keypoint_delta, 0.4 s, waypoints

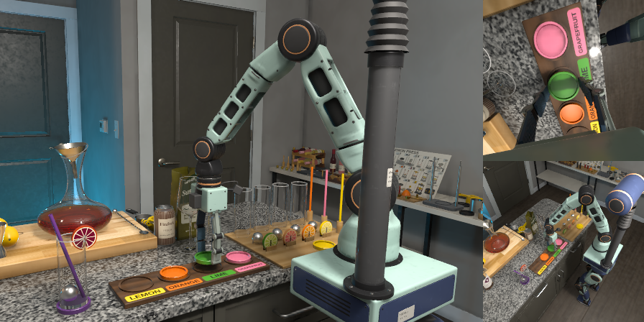R -81 418 1047, 0 100 0, 56 0 -83, 71. Base. Camera 1397, 0 16 99, 100 -2 0

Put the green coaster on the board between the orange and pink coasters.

R501507500502499497496500505 B500500500
